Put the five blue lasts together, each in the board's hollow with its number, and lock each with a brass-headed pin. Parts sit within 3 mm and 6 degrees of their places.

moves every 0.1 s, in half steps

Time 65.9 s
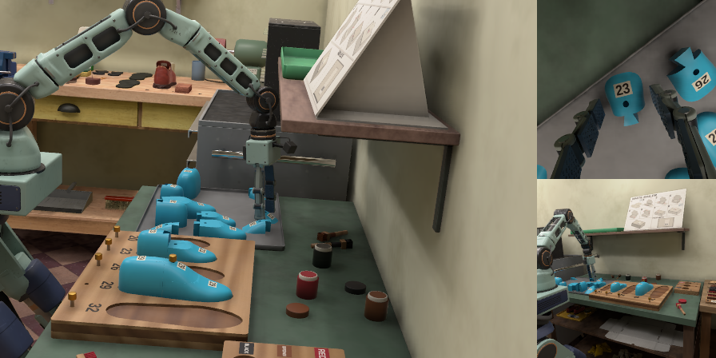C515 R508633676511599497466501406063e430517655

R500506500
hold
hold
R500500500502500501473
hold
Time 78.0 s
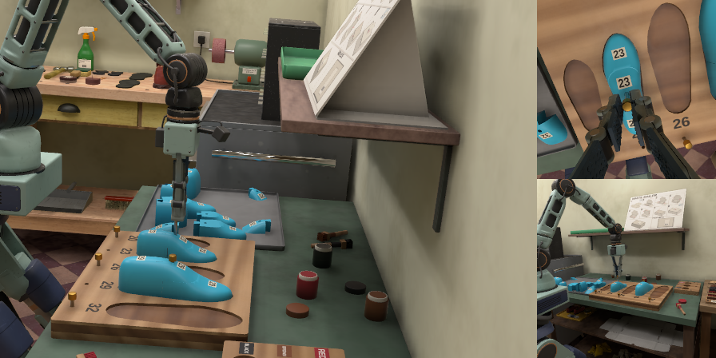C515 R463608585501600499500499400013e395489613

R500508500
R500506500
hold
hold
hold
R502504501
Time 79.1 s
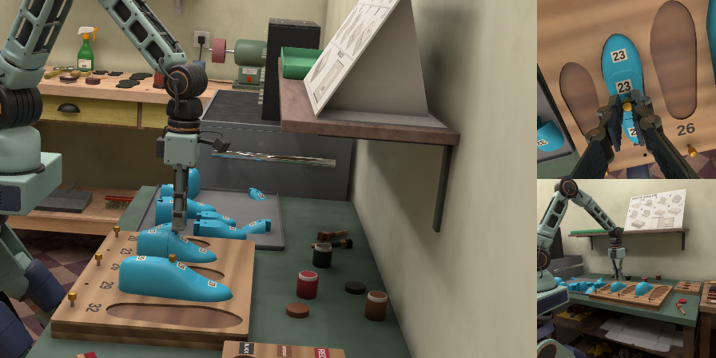C515 R464614585501600499500499400013e398491612

R500518500
R500512500
hold
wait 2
R500504500
R500500500500500500510
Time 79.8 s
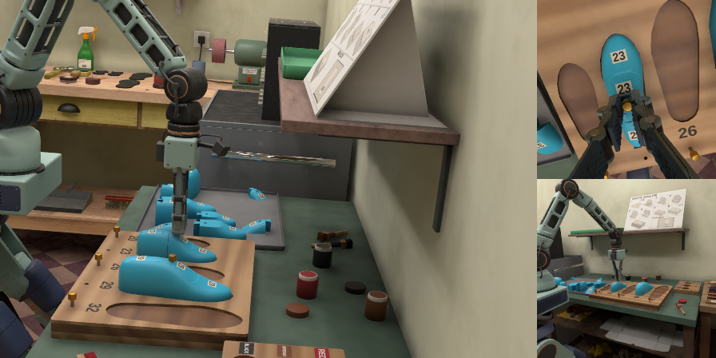C515 R464615585501600499500499400013e399492612

hold
hold
R500498500
hold
hold
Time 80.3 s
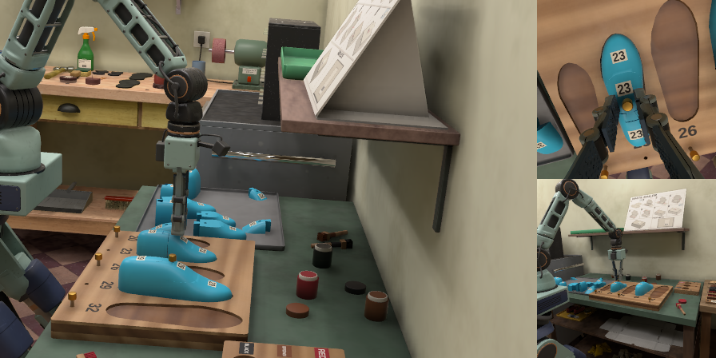C515 R464615585501600499500499400023e399491612

hold
R499488502
R498476508
R496470527
R493472548
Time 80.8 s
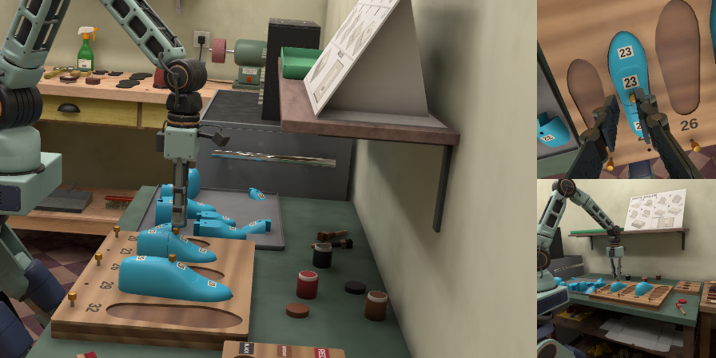C515 R463610589501600499500499400023e396490614

R488482578
R485496599502498501536
R482506613
R483512616
R483514616
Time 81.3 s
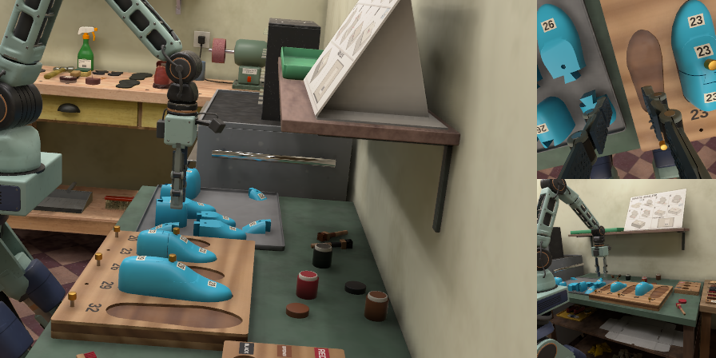C515 R459610617501600499501499400050e390486624

R482516613502498501500
R482518613
R483520611
R485520599
R488520583
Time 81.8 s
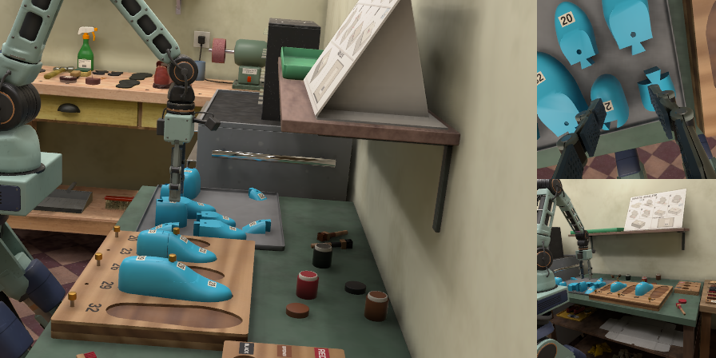C515 R454615647501600499502499400059e391485632

R491518557503498499500
R494516531
R499508513
hold
hold
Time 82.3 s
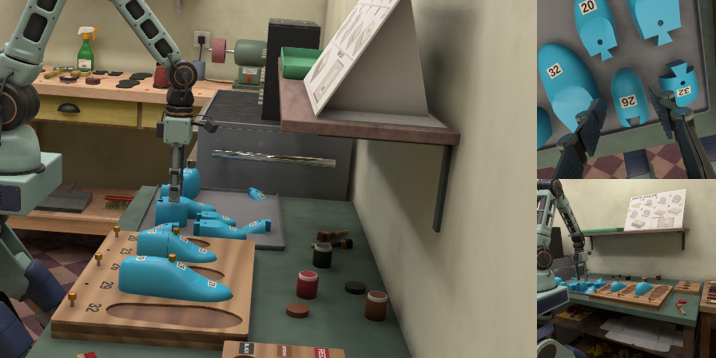C515 R453618653501600500503500400059e393486634

R501500498
hold
hold
R500510500
R501522498
R501538498
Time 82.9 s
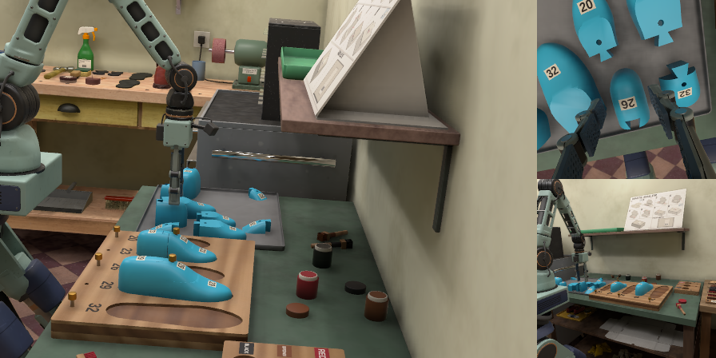C515 R453620653501600500503500400059e395487634

R500548500
R502546501
R500536500
R500522500
R500512500500500500460
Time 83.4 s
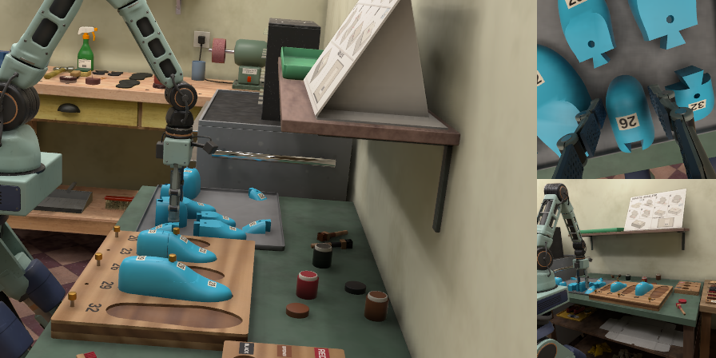C515 R453631653501600501503500400059e403491635

R500506500500500500460
R500504500500500500460
R500502500498500499460
R500502500498500499490
R500502500500500500490
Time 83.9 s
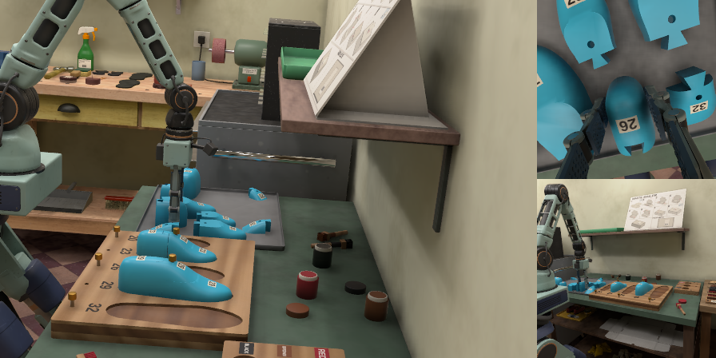C515 R453632653501600500503500400048e404491635

R501502498500500500490
hold
hold
hold
R499488497500502500500
R499474493500506500500
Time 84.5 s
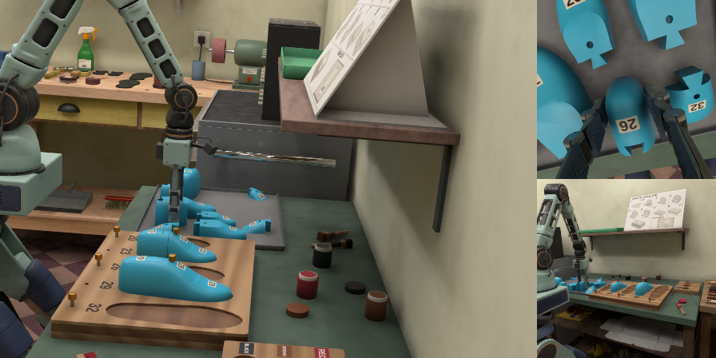C515 R453630653501600500502500400048e403491635

R499460478500524500500
R499452460500542500500
R500456445500556500500
R498462437500564500500
R498470433499568502500
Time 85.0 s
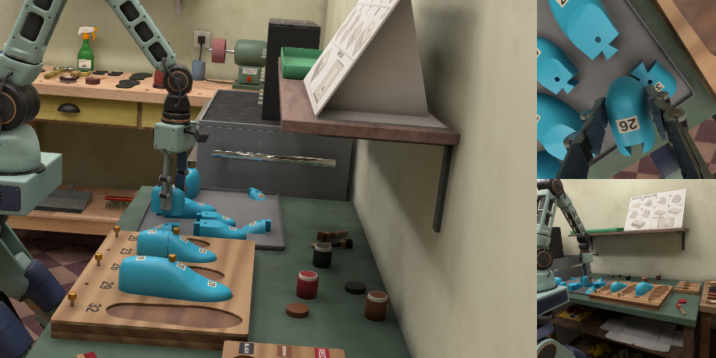C515 R453619639501600501456501410048e392486632

R498474433499568502500
R500476434498568499500
R498476433498568499500
R497478435500568500500
R497480435500568500500
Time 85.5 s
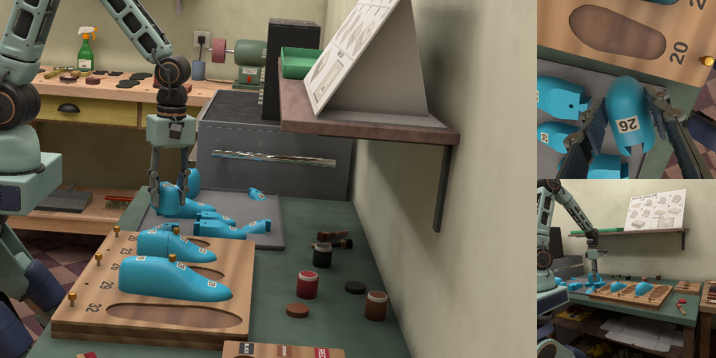C515 R453613621501600500410501456048e387484630

R498480433497568501500
R499480436497566501500
R499480436500568500500
R498480433500568500500
R498482433500568500500
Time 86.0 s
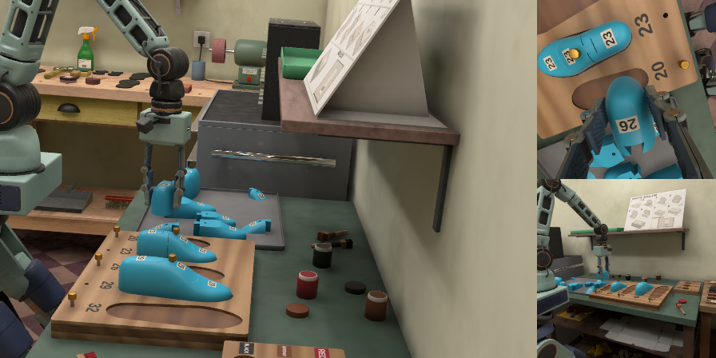C515 R452607602501600500402501519048e386484627

R497484435500566500500
R497486435498568499500
R497488435498568499500
R497492435498568499500
R500498434500568500500
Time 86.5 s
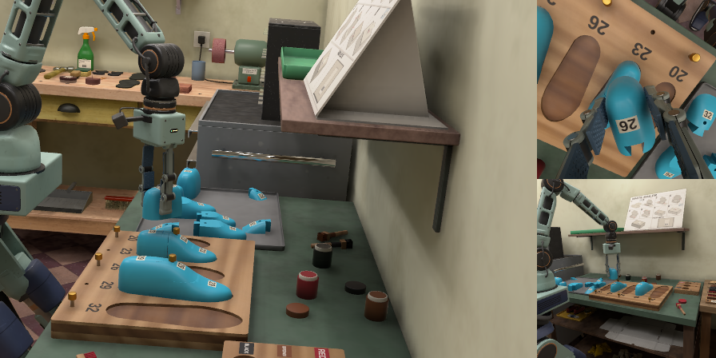C515 R452604584501600500434501575048e389485625

R498504433500568500500e525510479
R497510435498566499500e526512477
R498522437498564499500
R498534444498560499500
R500552453498548499500
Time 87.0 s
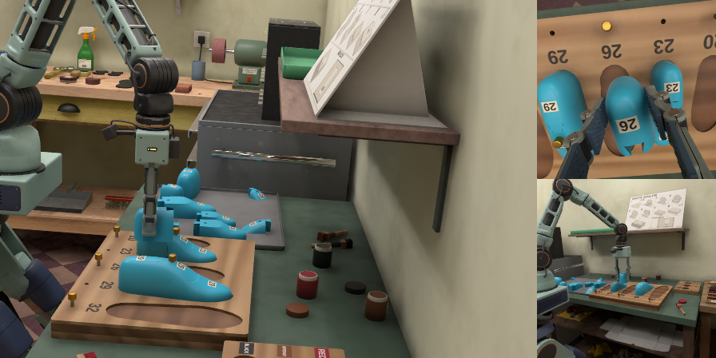C515 R451611567501600499488501599048e398489619

R500562467498534499500
R500554482500518500500
R499536493500506500500
R498516499
R499504502
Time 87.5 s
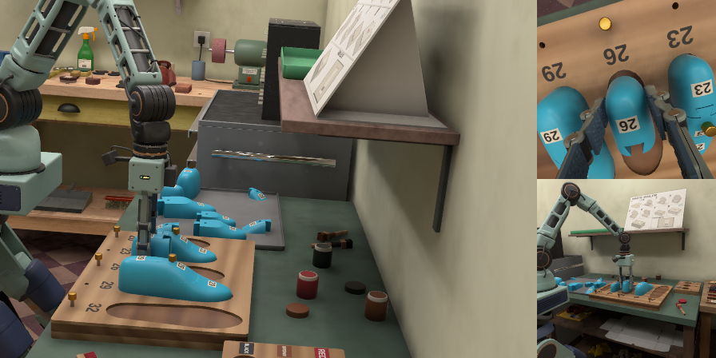C515 R451622564500600499500501600048e407495615

hold
hold
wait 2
R502508501
R502516501
R500516500
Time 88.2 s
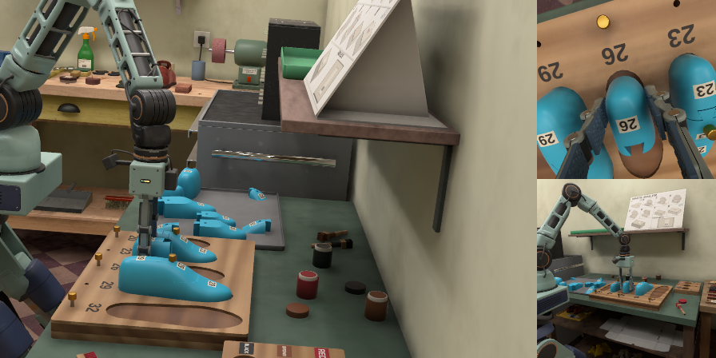C515 R452624564500600499499501600048e408495614

R497510501
R494506499
R492504498
R494504499
R497506501500500500510
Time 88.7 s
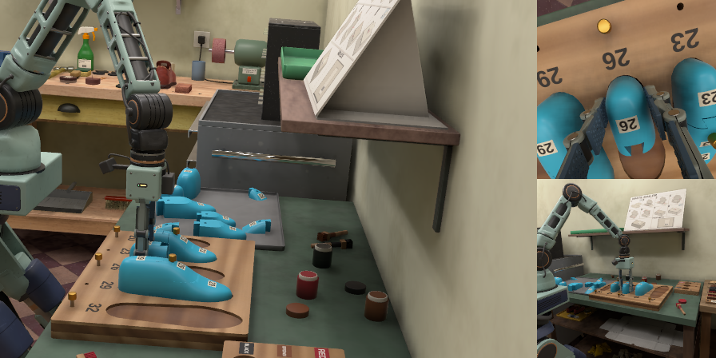C515 R450626564501600499499501600049e408496613

R499504502500500500508
hold
hold
hold
hold
R500488500
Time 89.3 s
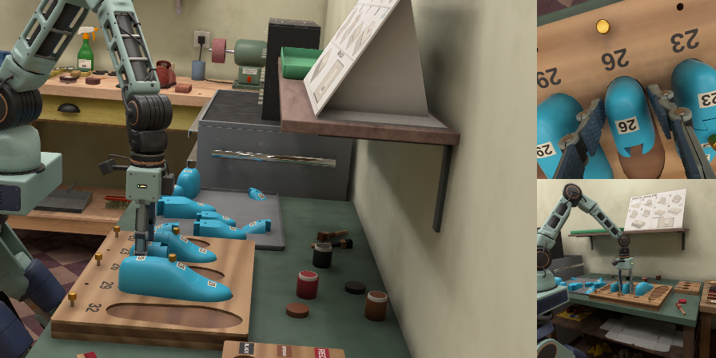C515 R450626564501600499499501600057e408496613

R500472500
R501448507500492500500
R504432515500482500500
R508432526500468500500
R512444535502454501500
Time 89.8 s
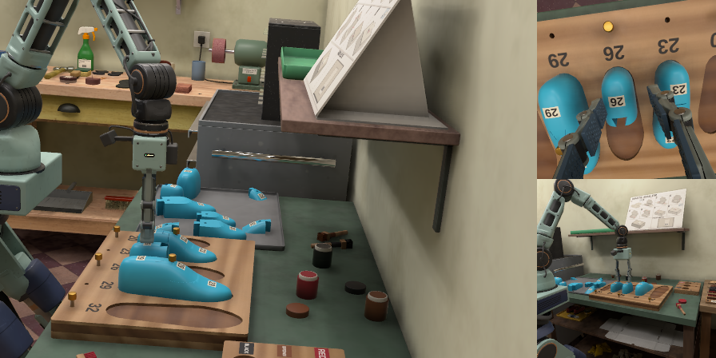C515 R451611568501600499481501598057e400490618

R515462543502444501500
R516478550500438500500
R516492552500436500500
R516500550500436500517
R516506550501436503500
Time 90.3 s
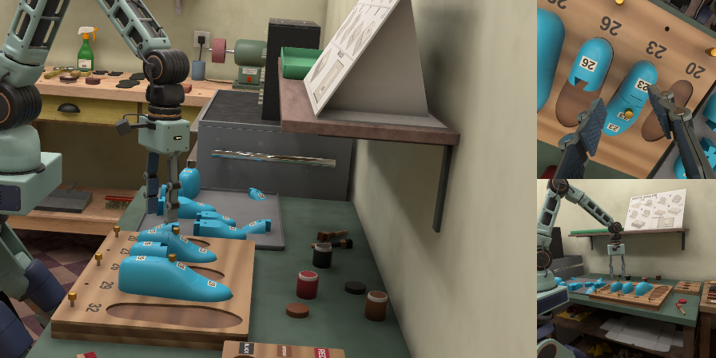C515 R456607582501600499429501571059e394487622

R516508552502436501500
R516512550500436500500
R516514550500436500500
R516516552502436501500
R516516550500436500500
